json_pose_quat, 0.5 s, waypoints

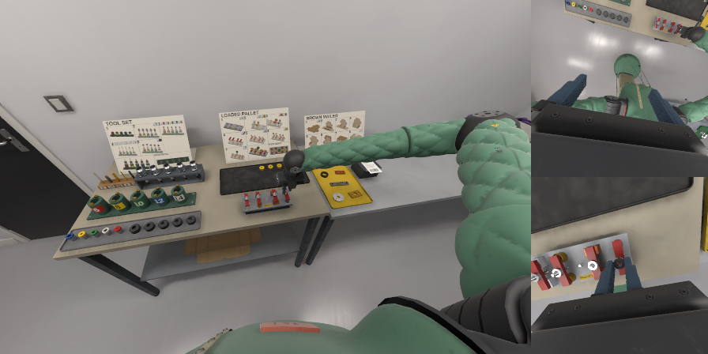R 663 -209 108, 21 0 -98, 1 -100 0, 19. L 419 262 870, 0 0 -100, 0 -100 0, 110. Base. Head -10 45. Camera 141 -14 741, 69 -12 -71, -17 -98 0
{"right": {"position": [0.663, -0.209, 0.108], "rotation": [0.001, -0.995, -0.005, -0.103], "gripper": 0.019}, "left": {"position": [0.419, 0.262, 0.870], "rotation": [0.002, 1.000, 0.000, 0.001], "gripper": 0.110}, "base": [0.000, 0.000, 0.000], "head": [-0.175, 0.784]}

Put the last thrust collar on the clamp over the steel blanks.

{"right": {"position": [0.663, -0.209, 0.098], "gripper": 0.000}, "left": {"position": [0.420, 0.262, 0.870], "rotation": [0.000, 1.000, 0.000, -0.001]}}
